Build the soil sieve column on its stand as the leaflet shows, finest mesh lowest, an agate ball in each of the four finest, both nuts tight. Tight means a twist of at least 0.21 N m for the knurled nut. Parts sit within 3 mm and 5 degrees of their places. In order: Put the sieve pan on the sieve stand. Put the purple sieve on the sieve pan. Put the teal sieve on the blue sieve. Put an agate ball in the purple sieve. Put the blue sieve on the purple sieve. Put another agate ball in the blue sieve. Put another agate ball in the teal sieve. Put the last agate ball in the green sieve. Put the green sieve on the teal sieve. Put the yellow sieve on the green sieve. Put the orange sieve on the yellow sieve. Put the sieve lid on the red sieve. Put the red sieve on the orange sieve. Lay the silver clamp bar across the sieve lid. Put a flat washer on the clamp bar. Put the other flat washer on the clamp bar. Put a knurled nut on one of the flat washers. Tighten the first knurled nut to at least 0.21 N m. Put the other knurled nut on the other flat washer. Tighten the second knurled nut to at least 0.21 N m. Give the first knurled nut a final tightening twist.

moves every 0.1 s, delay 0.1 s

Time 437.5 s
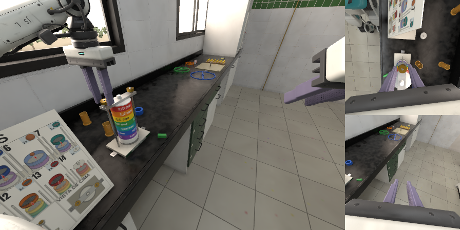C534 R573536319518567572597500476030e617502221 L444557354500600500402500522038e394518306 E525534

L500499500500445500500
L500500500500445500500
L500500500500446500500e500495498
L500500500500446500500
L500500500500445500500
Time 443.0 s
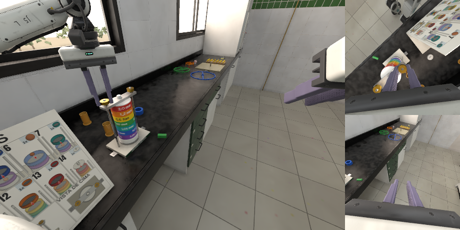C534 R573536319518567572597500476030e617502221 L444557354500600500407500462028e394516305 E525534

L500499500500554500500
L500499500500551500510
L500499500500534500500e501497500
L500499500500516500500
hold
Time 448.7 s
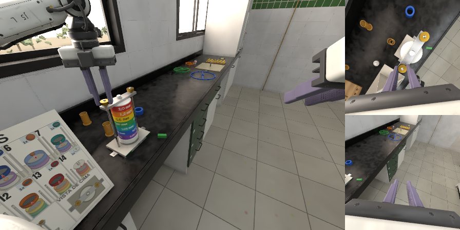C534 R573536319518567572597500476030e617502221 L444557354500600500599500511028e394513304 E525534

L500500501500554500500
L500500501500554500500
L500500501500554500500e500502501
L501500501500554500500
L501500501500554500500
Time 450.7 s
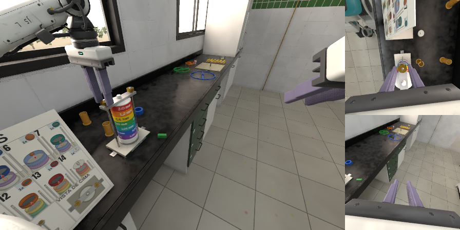C534 R573535319518567572597500476030e617502221 L444557354500600500410500543038e395518306 E525534

L500501501
hold
L500500500
hold
hold
L500500500500478500500
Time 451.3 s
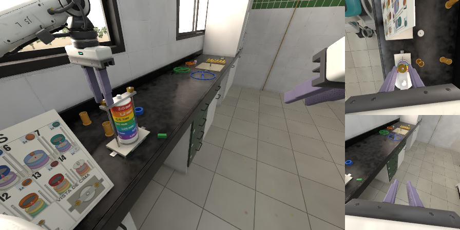C534 R573535319518567572597500476030e617502221 L444557354500600500410500543038e395518306 E525534

L500500500500456500500e500497499
L500500500500448500500
L500500500500447500500
L500500500500447500500e500496498
L500500500500447500500
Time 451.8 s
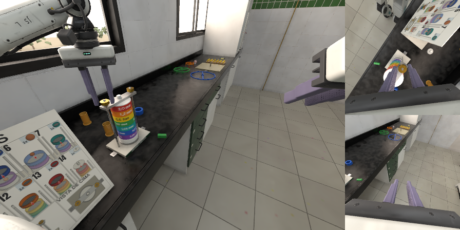C534 R573536319518567572597500476030e617502221 L444557354500600500407500464038e395517306 E525534

L500500500500447500500
L500500500500447500500
L500500500500447500500e500495498
L500500500500448500500
L500500500500448500500
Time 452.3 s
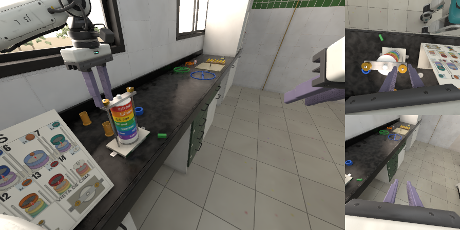C534 R573536319518567572597500476030e617502221 L444557354499600500480500402038e395515305 E525534

L500500500500447500500
L500500500500447500500
L500500500501447500500e499496497
L500500500501447500500
L500499500500448500500
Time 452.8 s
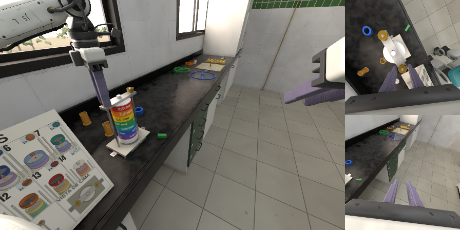C534 R573536319518567572597500476030e617502221 L444557354500600500571500430038e394514304 E525534

L500500500500448500500
L500500500500447500500e500495498
L500500500500447500500
L500500500500447500500
L500500500500447500500
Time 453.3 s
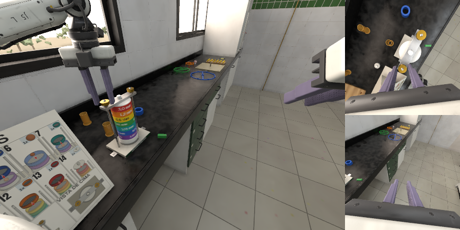C534 R573536319518567572597500476030e617502221 L444557354500600500595500531038e394513303 E525534

L500500500500448500500e501495498
L500500500500448500500
L500500500500447500500
L500500500500447500500e501495498
L500500500500447500500
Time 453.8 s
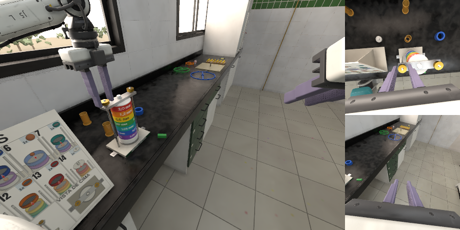C534 R573536319518567572597500476030e617502221 L444557354500600500526500597038e395510302 E525534

L500499500500447500500
L500500500500451500461
L500500500500467500500
L500500500500485500500e501495498
L500500500500497500500
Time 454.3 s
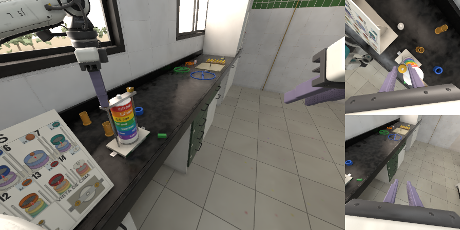C534 R573535319518567572597500476030e617502221 L444557354500600500458500591038e395509301 E525534

L500500500500506500500
L500500500500520500500
L500500500500532500500
L500500500500538500500
L500500500500536500500
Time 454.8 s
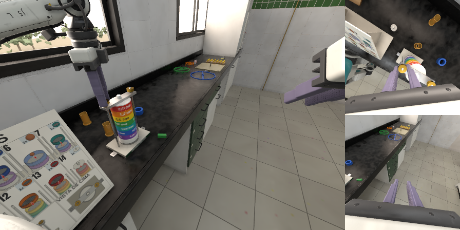C534 R573536319518567572597500476030e617502221 L444557354500600500490500599029e395509301 E525534

L500500500500522500500
hold
hold
hold
L500500500500518500500
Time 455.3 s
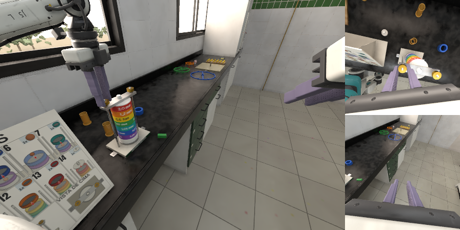C534 R573536319518567572597500476030e617502221 L444557354500600500517500599029e394510302 E525534

L500500500500537500500e501500501
L500500500500543500500
L500500500500543500500
L500500500500543500500
L500500500500543500500
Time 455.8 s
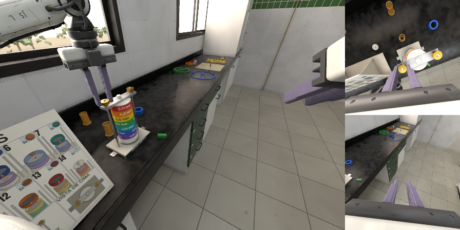C534 R573535319518567572597500476030e617502221 L444557354500600500580500560029e394512303 E525534

L500500500500543500500e501500501
L500500500500541500500
L500500500500526500500
hold
hold
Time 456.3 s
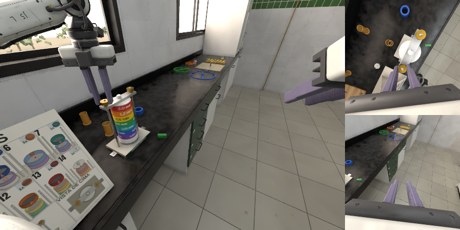C534 R573535319518567572597500476030e617502221 L444557354500600500600500509029e394512303 E525534

hold
L500500500500518500500
L500500500500536500500
L500500500500543500500
L500500500500543500500e500500500
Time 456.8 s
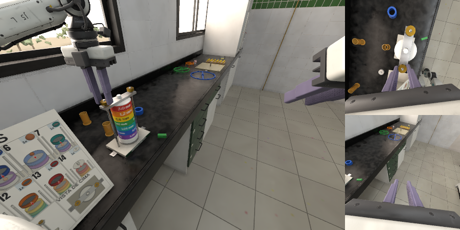C534 R573535319518567572597500476030e617502221 L444557354500600500597500475029e394513304 E525534

L500500500500543500500
L500500500500543500500
L500499500500544500500
L500499500500541500500
L500499500500525500500
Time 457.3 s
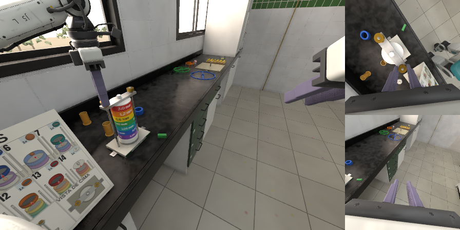C534 R573535319518567572597500476030e617502221 L444557354500600500548500412029e394515304 E525534

L500500500500509500500
hold
hold
L500500500500522500500e500498499
L500500500500544500500
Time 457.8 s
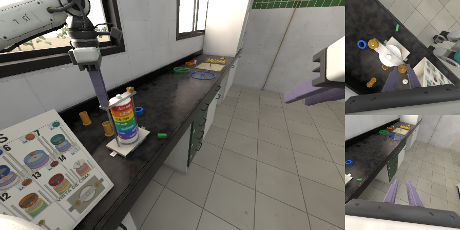C534 R573535319518567572597500476030e617502221 L444557354500600500531500405029e394515305 E525534

L500500500500552500500
L500500500500549500500
L500500500500531500500
hold
L500500500500503500500
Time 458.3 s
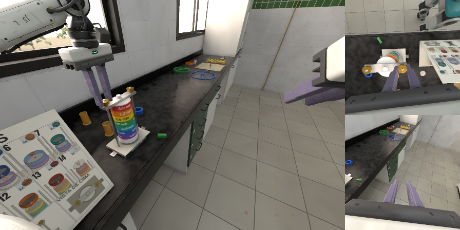C534 R573535319518567572597500476030e617502221 L444557354500600500459500409029e394516305 E525534

hold
hold
L500500500500501500512
hold
hold
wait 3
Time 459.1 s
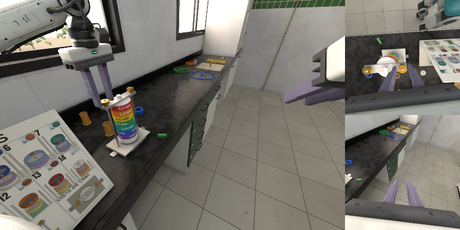C534 R573535319518567572597500476030e617502221 L444557354500600500458500409040e394516305 E525534

L500499500500499500500
L500491500500495500500e502493499
L500483501500490500500e505488500
L501480502500486500503
L503482504500483500500
L504487507500483500500
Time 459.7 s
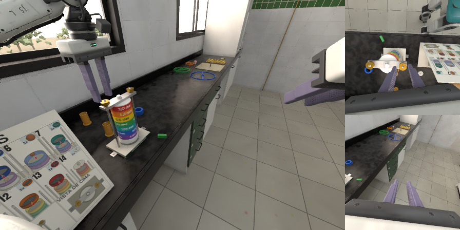C534 R573536319518567572597500476030e617502221 L445551355500600500470500404040e396513305 E525534

L506492510500483500500
L507497513500483500500
L507500514500483500500
L507500514500483500500
L507500513500483500500
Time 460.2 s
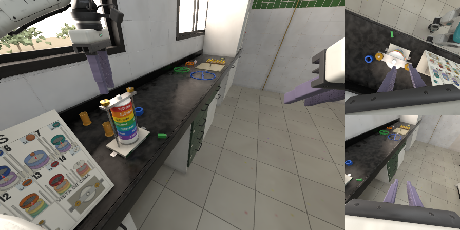C534 R573536319518567572597500476030e617502221 L448547360500600500503500400043e402509308 E525534

L508500513501482500500
L508500514501482500500
L507500514500483500500e515492504
L507501514500483500500
L507500514501483500500
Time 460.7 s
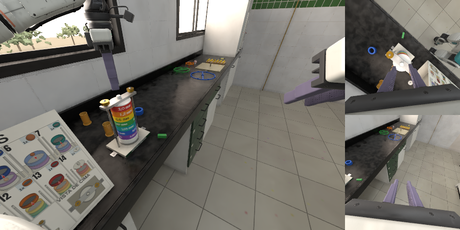C534 R573536319518567572597500476030e617502221 L452547368500600499536499407043e410506311 E525534

L507500513501483500500
L507500514500483500500
L508500514500483500500
L508502514500483501500
L508503514501483501500
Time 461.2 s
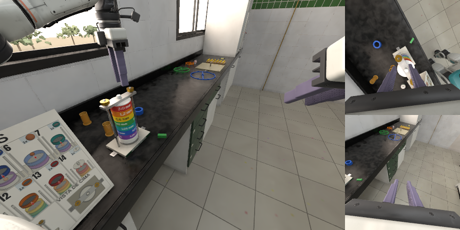C534 R573535319518567572597500476030e617502221 L457547376500600499566499425043e421504315 E525534

L507505513501486500500
L505505511501489500500
L503504506
hold
L500500500500500500500
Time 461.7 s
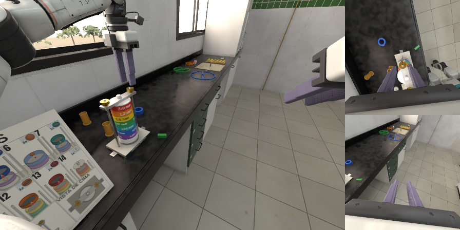C534 R573535319518567572597500476030e617502221 L459549381500600500580500440043e426504317 E525534

hold
hold
L501509501
L501517501
L500518501
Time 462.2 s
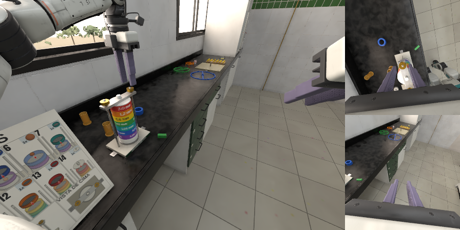C534 R573535319518567572597500476030e617502221 L460551381500600500580500440043e426505318 E525534

L500514500
L500508500
hold
hold
L500500499500500500460
L500500499500500500460
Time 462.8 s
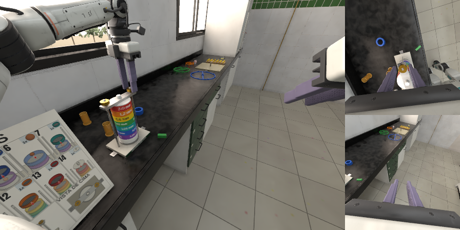C534 R573535319518567572597500476030e617502221 L460557382500600500580500440043e424507318 E525534

L500500500500500500460
hold
L500500501500500500471
hold
L500500501500503500500
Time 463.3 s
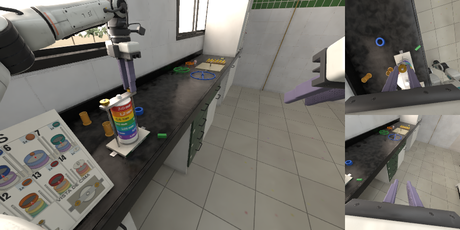C534 R573535319518567572597500476030e617502221 L460557381500600500580500440028e424507318 E525534

L500500501500518500500
L500500501500534500500
L499500500500542500500
L499500500500544499500e498500499
L499500500500544500500
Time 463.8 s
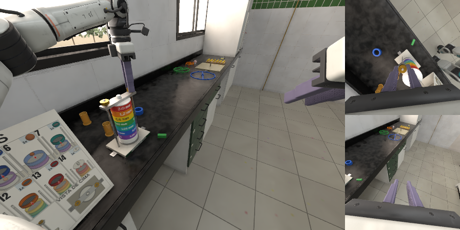C534 R573535319518567572597500476030e617502221 L460557381500600500541500409029e424508319 E525534

L499500500500544500500
L500500501500544500500
L500500501500541500500
L500500500500526500500
hold
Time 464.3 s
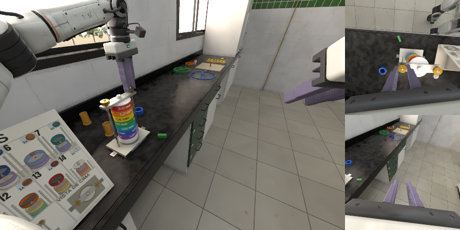C534 R573535319518567572597500476030e617502221 L460557382500600500466500406029e423509319 E525534

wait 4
L501500500
hold
hold
L501500500500523500500
L501500500500545500500
L500500500500552500500
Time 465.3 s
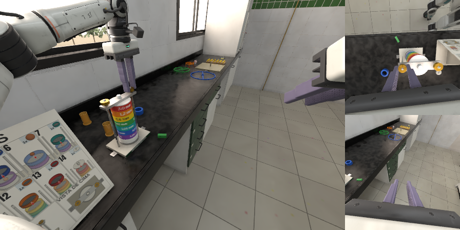C534 R573535319518567572597500476030e617502221 L460557381500600500451500413029e423510319 E525534

L500501501500548500500e500500500
L500501501500531500500
L500500500500512500500
hold
hold
